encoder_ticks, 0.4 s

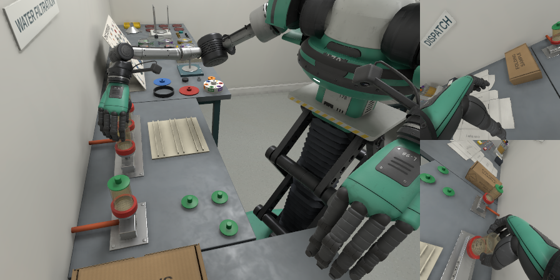R joints 36 45 -20 78 77 -74 -55, 551 -324 137, 8 -3 -100, 54 84 2, 45, tips 15 17 124, 21 78 125, 4 78 125, -12 75 122, -27 77 109. L joints 102 82 -93 130 66 -69 52, 440 270 287, 1 0 -100, -100 0 -1, 96, tips 15 12 123, 21 -106 124, 4 -106 125, -13 -107 122, -28 -104 102. Torso joints 327. Camera 714 330 585, -48 -64 -60, -82 57 3
2462,2564,1820,2937,2925,1206,1422,45,15,17,124,21,78,125,4,78,125,-12,75,122,-27,77,109,3203,2985,991,3527,2795,1261,2642,96,15,12,123,21,-106,124,4,-106,125,-13,-107,122,-28,-104,102,327

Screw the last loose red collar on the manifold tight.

2461,2565,1821,2940,2923,1208,1429,25,15,27,123,21,72,125,4,72,125,-12,71,122,-27,72,109,3203,2985,991,3527,2795,1261,2642,96,15,12,123,21,-106,124,4,-106,125,-13,-107,122,-28,-104,102,327
